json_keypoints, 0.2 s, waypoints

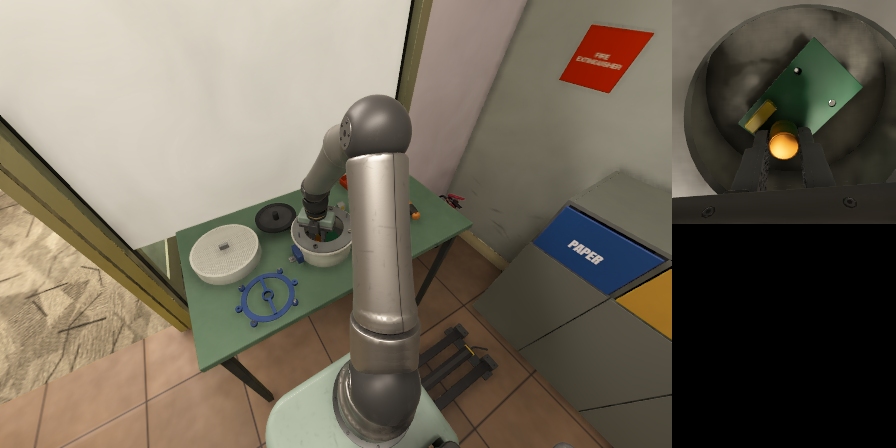R 505 -114 64, 1 0 -100, -69 -73 0, 24. Base. Camera 1 110 723, 59 -34 -73, -50 -86 0
{"arm": {"points": [504.4, -113.6, 183.8, 520.2, -97.6, 63.8, 489.9, -129.6, 63.7]}, "base": [0.0, 0.0, 0.000]}

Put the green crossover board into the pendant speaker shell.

{"arm": {"points": [505.8, -113.2, 181.7, 513.3, -106.0, 61.8, 499.5, -120.5, 61.7]}, "base": [0.0, -0.1, 0.000]}
